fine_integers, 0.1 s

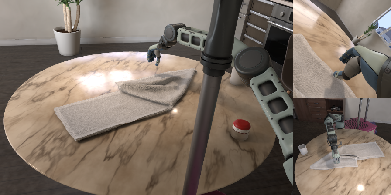R 781 711 835, 3 7 -100, 29 95 7, 36, tips 13 15 104, 18 64 106, 3 64 106, -11 64 102, -23 66 92. Camera -310 122 1337, 75 43 -50, 52 -85 5
78062,71068,83480,4649,30826,1079,3608,1275,1493,10438,1792,6355,10576,350,6367,10571,-1078,6421,10188,-2308,6593,9175

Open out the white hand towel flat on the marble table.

73740,73382,82400,2493,31183,823,3591,1268,1512,10437,1760,6433,10548,326,6419,10567,-1092,6386,10185,-2300,6600,9172
